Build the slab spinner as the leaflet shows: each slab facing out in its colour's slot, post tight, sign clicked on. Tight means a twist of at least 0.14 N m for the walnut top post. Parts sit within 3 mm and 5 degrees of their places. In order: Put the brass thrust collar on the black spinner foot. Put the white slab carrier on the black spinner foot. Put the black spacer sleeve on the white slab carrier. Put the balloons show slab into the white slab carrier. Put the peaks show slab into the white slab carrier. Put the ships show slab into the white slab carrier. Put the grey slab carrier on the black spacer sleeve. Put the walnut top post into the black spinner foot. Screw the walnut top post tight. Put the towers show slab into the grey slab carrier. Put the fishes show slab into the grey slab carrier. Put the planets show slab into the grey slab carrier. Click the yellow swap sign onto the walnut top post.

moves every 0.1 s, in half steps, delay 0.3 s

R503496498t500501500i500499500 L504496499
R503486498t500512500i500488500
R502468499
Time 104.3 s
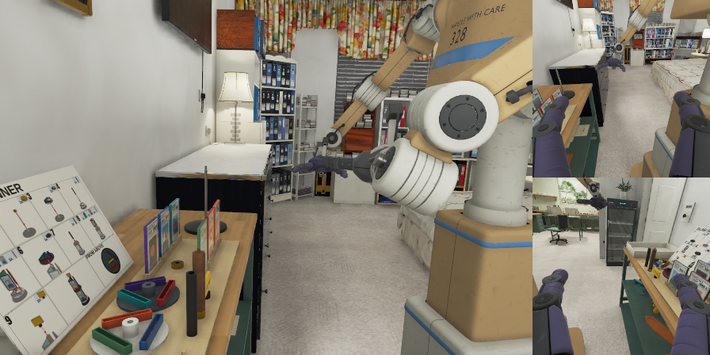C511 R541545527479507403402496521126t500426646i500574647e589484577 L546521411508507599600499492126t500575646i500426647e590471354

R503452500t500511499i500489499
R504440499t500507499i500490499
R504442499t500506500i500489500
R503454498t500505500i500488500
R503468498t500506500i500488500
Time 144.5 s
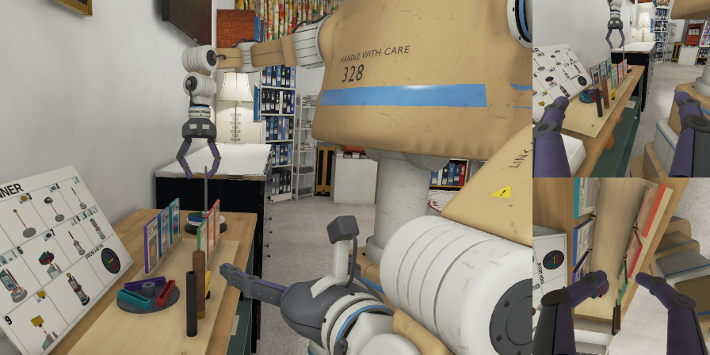C511 R457544499502598482599501516034t500474646i500525647e486462553 L509546359470507595595498530126t500575646i500426647e568496324

R522504379483530500500e445516443
R522514379487530502500e439522428
R523522381491530501500e434528407
R524530382493530500500e437534390
R521534384494530502500e448542375
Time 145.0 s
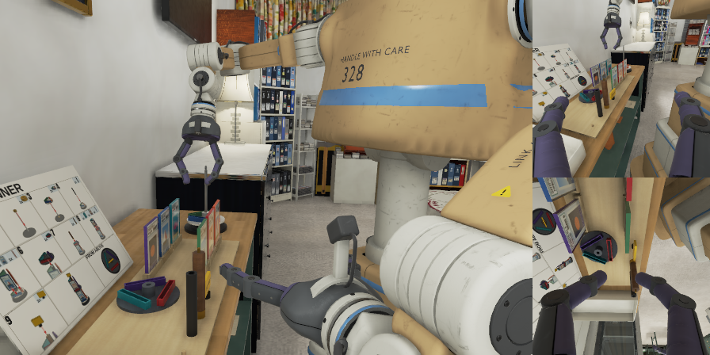C511 R461542466496594465599500489034t500474646i500525647e475465544 L509546359470507595595498530126t500575646i500426647e568496324

R522536386495530503500e460544364
R522536386495530503500
R522536386497530502500
R522540389498528504500
R518542401496526505500
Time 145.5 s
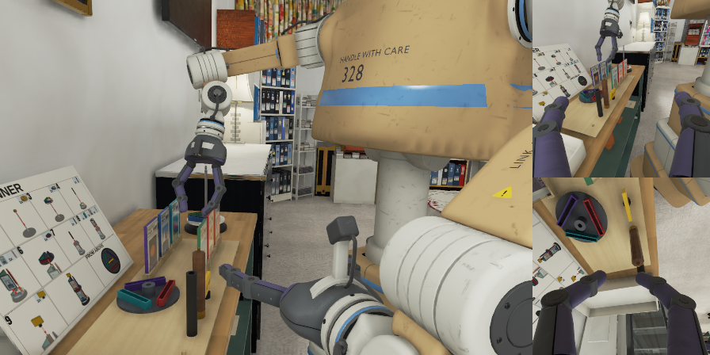C511 R466551434486592463593499462034t500474646i500525647e460474514 L509546359470507595595498530126t500575646i500426647e568496324

R514550436498518504500
R506552474500508503500
R499532496
hold
R499500506498500501500
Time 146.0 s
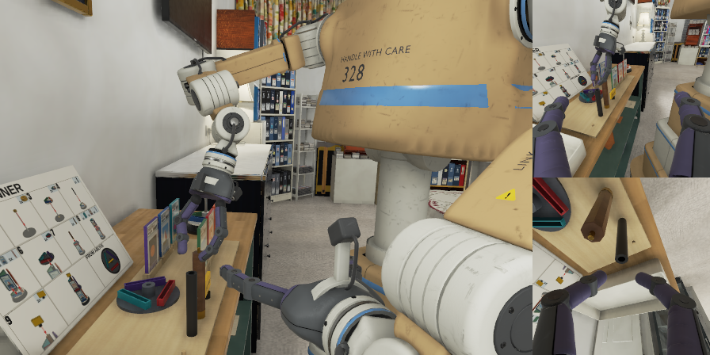C511 R470564410477591466582500443034t500474646i500525647e462486482 L510546358470507595595498530126t500575646i500426647e568496324

hold
hold
hold
hold
R501498504
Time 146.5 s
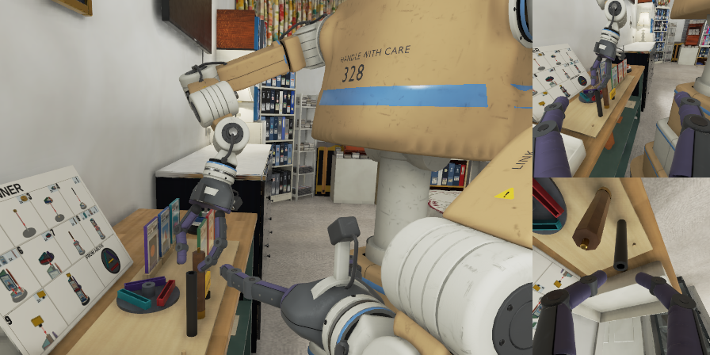C511 R470567410476591465582500443034t500474646i500525647e463489481 L509546358470507595595498530126t500575646i500426647e568496324

hold
R501498504
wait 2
R500514500t500501500i500499500
R502532499t500505499i500494499
R502536499t500501500i500499500
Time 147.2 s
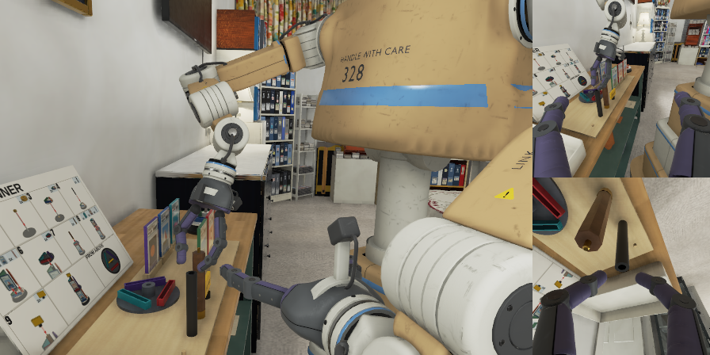C511 R470567410476591465582500443034t500474646i500525647e463489482 L509546358470507595595498530126t500575646i500426647e568496324

R503530500e505510497
R501518502e502504496
hold
hold
hold
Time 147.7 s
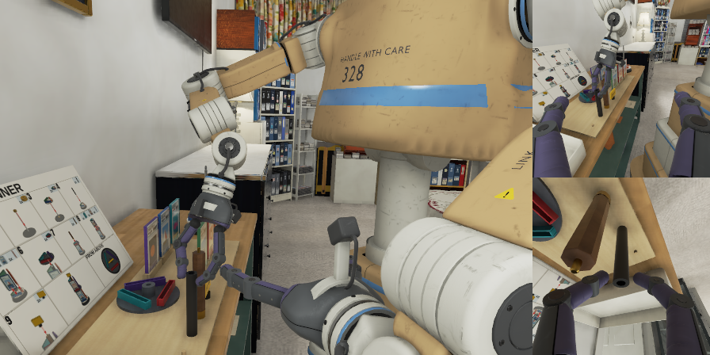C511 R470575410476591465582500443030t500476646i500523646e465492482 L509546358470507595595498530126t500575646i500426647e569496324

Rt500505500i500495500
hold
Rt500505500i500495500
Rt500505500i500495500
Rt500505500i500495500
Rt500505500i500495500
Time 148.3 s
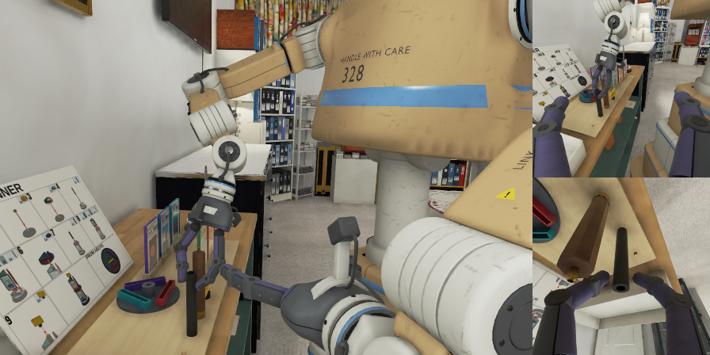C511 R470576410476591465582500443025t500479646i500521647e465492482 L509546358470507595595498530126t500575646i500426647e569496324

Rt500501500i500498500
Rt500508497i500487495
Rt500516492i500476488
Rt500521489i500469483
R502486503i500471485
R502464503t500520491i500470485
